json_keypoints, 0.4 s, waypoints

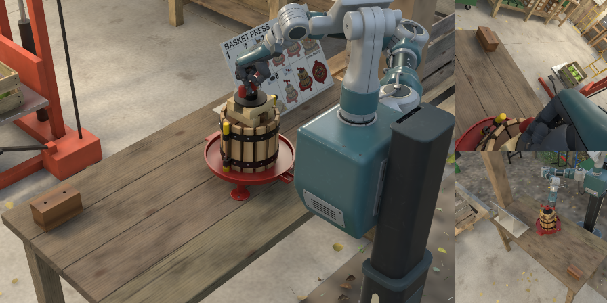R 472 -141 326, -1 0 -100, 88 47 -1, 0, tips 21 44 81, 17 47 124, 6 43 74, -10 41 66, -22 39 60. Base. Camera -572 988 1258, 57 -57 -59, -71 -71 0
{"arm": {"points": [473.5, -140.8, 445.6, 463.6, -145.3, 325.6, 481.2, -135.9, 325.5], "thumb": [21.3, 44.2, 80.5], "index": [17.3, 47.0, 124.3], "middle": [5.8, 43.3, 74.5], "ring": [-9.8, 40.6, 65.9], "little": [-22.2, 38.9, 59.7]}, "base": [0.0, 0.0, 0.000]}

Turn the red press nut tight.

{"arm": {"points": [556.1, -146.1, 445.2, 546.5, -150.3, 325.2, 564.1, -140.9, 325.1], "thumb": [21.3, 44.6, 81.2], "index": [17.1, 48.0, 124.6], "middle": [5.8, 43.6, 75.0], "ring": [-9.8, 40.6, 65.8], "little": [-22.0, 39.1, 59.9]}, "base": [0.1, -0.2, 0.000]}
